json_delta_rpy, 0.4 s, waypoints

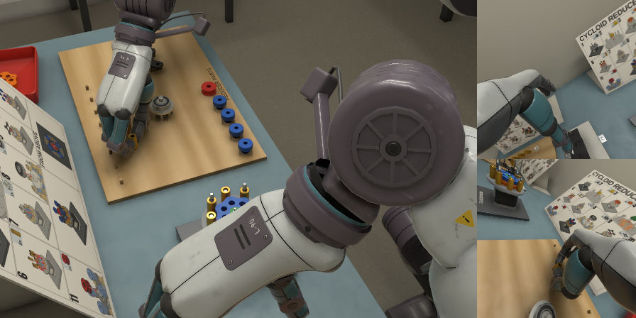R 711 -220 817, 7 7 -100, 70 71 10, 0, tips 24 43 132, 28 70 135, 9 55 81. L 734 276 1047, 0 0 -100, -100 0 0, 119, tips 22 14 152, 30 -130 154, 6 -130 154. Camera 824 529 1538, -27 -65 -72, -93 37 1

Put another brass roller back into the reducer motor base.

{"right": {"position": {"x": 0.9, "y": -0.4, "z": 13.7}, "thumb": {"thumb_x": 0.9, "thumb_y": 4.7, "thumb_z": -1.8}, "index": {"index_x": 0.7, "index_y": -4.5, "index_z": -2.0}, "middle": {"middle_x": 0.0, "middle_y": 1.0, "middle_z": -2.1}}, "left": {"position": {"x": 0.0, "y": 0.1, "z": 0.0}}}
